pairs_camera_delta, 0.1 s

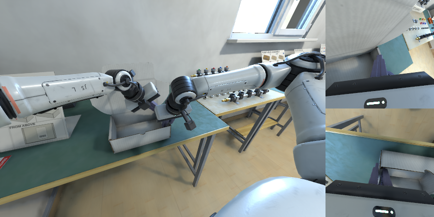R 14 80 520, -16 50 85, -94 19 -29, 9. L -18 9 533, 44 35 83, 83 -51 -22, 0. Base. Head -32 33. Camera 387, 0 -84 -54

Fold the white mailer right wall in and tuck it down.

R: position x=+0 y=+13 z=+9 rotation rx=-1.2 ry=-0.2 rz=-0.6 grip=-2 | L: position x=-1 y=+25 z=+18 rotation rx=-1.5 ry=-0.9 rz=+1.4 grip=+1 | base forward=+0 left=+0 turn_left=+0.0
